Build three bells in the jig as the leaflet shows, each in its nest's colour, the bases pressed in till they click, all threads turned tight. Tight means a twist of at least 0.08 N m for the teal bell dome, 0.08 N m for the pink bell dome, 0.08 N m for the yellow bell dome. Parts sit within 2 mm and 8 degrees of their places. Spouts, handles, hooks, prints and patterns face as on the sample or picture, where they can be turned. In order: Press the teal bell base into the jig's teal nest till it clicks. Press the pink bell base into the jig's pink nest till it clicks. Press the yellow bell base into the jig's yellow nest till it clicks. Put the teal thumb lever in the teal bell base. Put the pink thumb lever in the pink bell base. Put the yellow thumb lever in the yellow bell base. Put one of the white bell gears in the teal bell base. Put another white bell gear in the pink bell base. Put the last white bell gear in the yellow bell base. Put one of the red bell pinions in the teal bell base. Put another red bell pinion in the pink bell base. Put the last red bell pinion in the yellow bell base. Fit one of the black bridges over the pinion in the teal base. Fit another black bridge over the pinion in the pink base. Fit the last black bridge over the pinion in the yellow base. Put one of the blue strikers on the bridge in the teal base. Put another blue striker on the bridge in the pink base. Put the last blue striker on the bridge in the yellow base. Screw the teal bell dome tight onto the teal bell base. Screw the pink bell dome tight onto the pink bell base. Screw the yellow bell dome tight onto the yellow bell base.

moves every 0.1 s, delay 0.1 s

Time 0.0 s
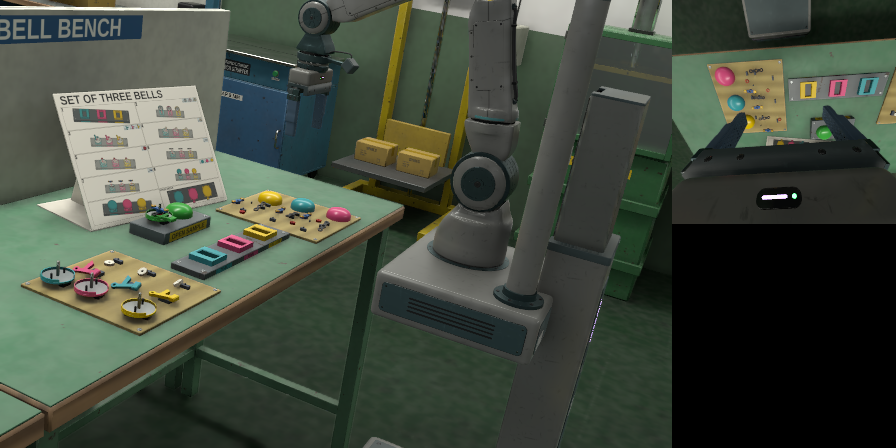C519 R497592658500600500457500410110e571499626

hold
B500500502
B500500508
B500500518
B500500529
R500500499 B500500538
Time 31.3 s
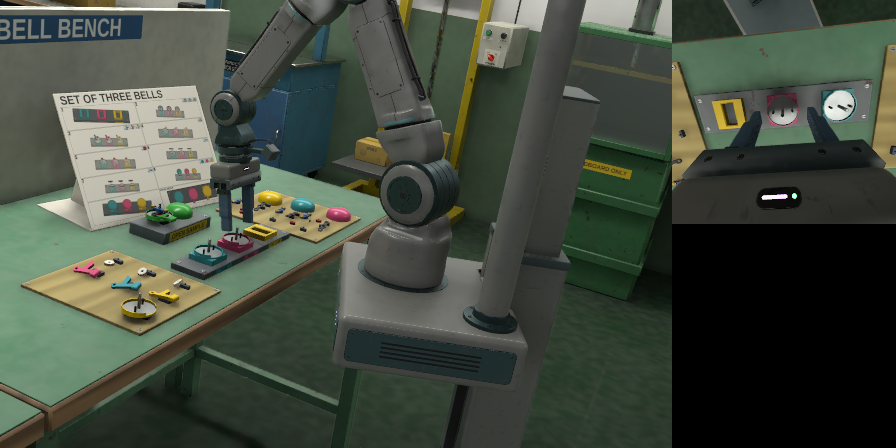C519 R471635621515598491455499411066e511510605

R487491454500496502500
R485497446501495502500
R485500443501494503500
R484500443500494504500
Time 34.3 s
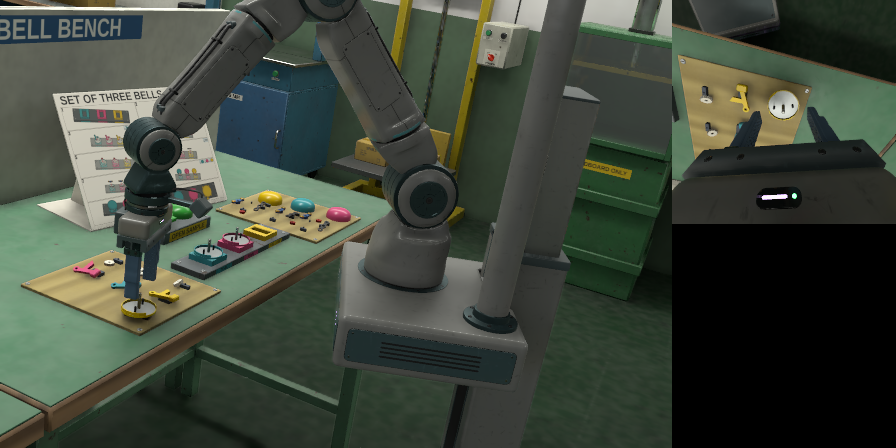C519 R442637537499600500486500401066e495516568

R500519501
R500517500
R500513500
R500508500
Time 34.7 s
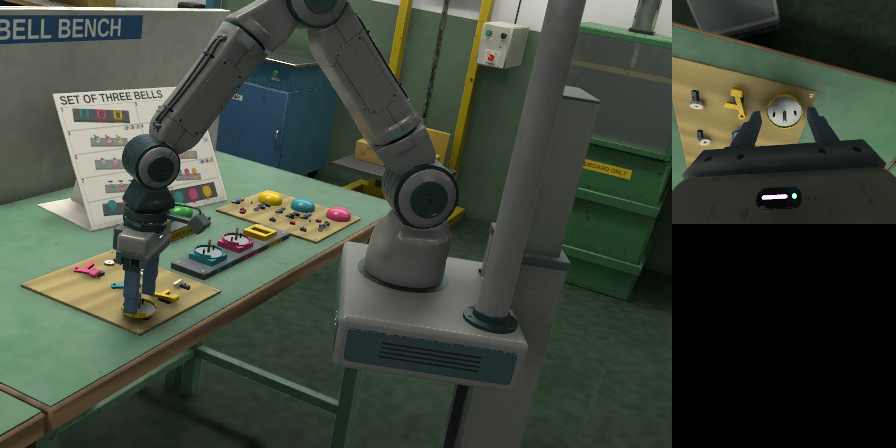C519 R442644538500600500486500401066e491520567

R500504500
R500502500
hold
hold
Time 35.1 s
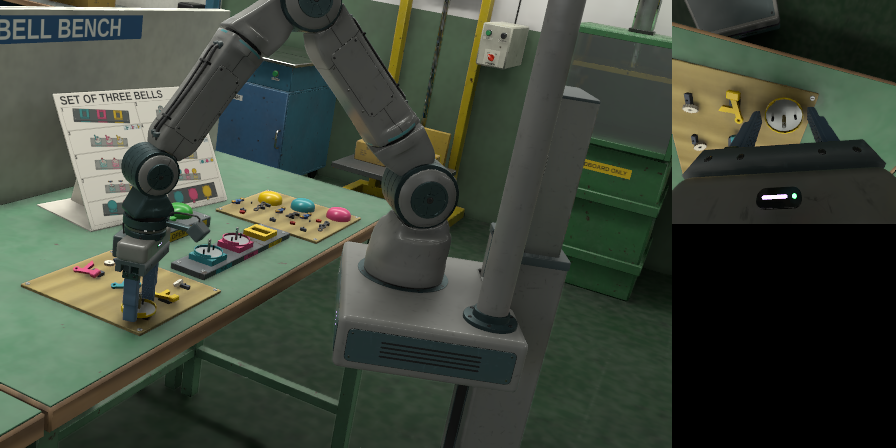C519 R442647537499600500486500401066e490521566

R500500500500500500479
hold
hold
hold
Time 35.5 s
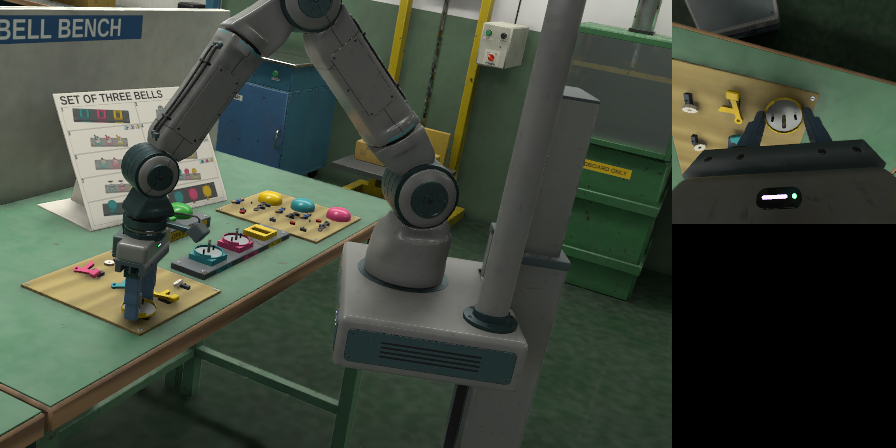C519 R442647537499600500486500401054e490521566

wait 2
R500492500
R500482501
R502470506
R504465513500501500500
R508469527500502499500
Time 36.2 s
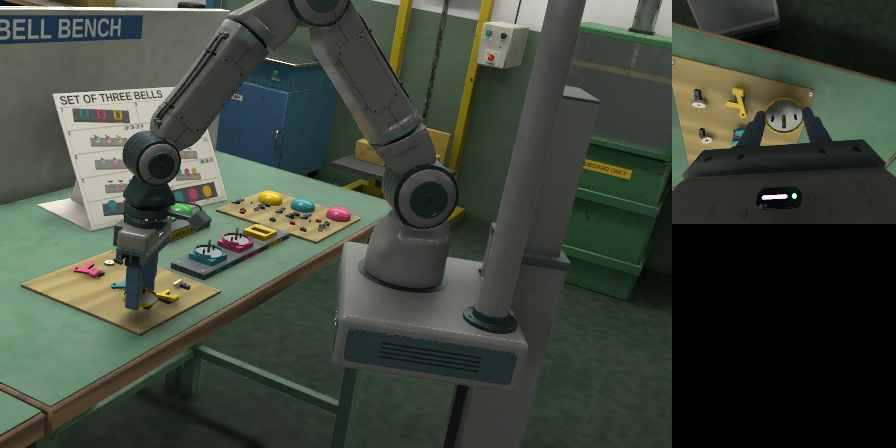C519 R442641538499600500486500401054e494518568

R513478542500503499500
R516488552500504500500
R517495556500505500500
R517499556500505500500
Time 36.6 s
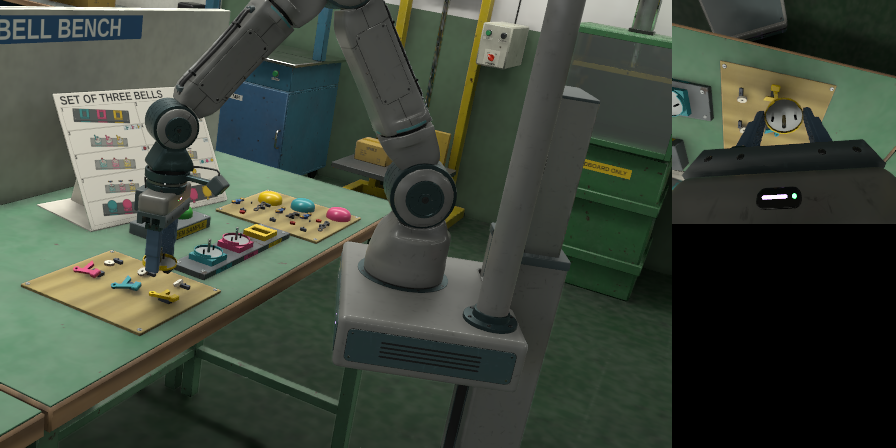C519 R448631553500600500482500402054e504510576

R517500557500505499500
R518500557501505500500
R517500557501505500500
R517500556500505500500
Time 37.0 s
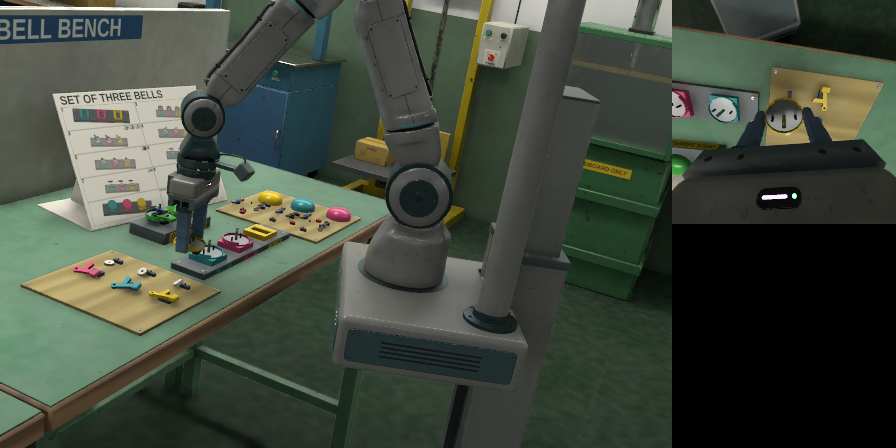C519 R456631575500600500475500403054e512506584

R517500556500505499500
R517500556500505500500
R517500556501505500500
R518499557501505500500
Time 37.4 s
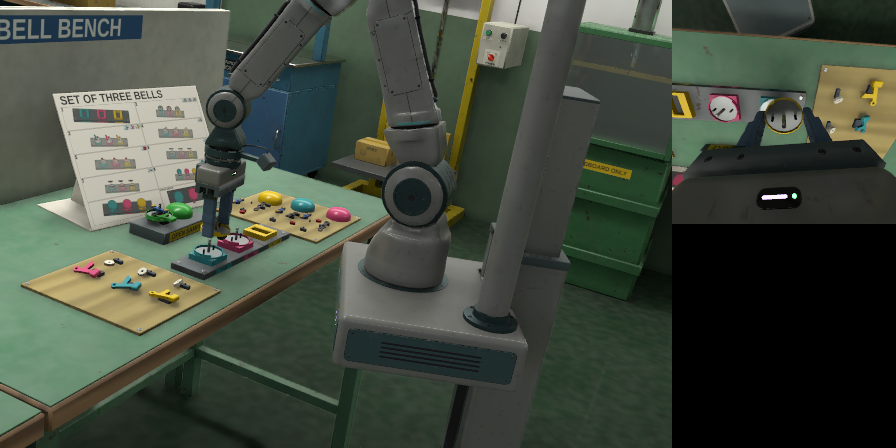C519 R464631597500600499468499405054e518504591

R518499557501505500500
R517500557500505500500
R517501556500505500500
R517502555500505499500
